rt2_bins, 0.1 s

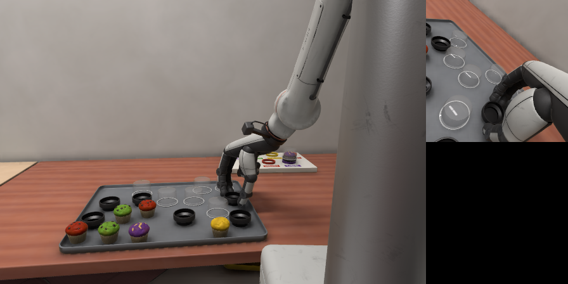R 523 209 831, -2 15 -99, 85 53 6, 46, tips 21 32 177, 34 98 178, 9 99 178, -14 57 94, -30 55 84. Base. Camera -215 249 1143, 97 2 -22, 3 -100 0

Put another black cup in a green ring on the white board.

0 128 128 132 128 128 128 199 128 128 128 128 128 128 128 128 128 128 128 128 128 128 128 128 128 128
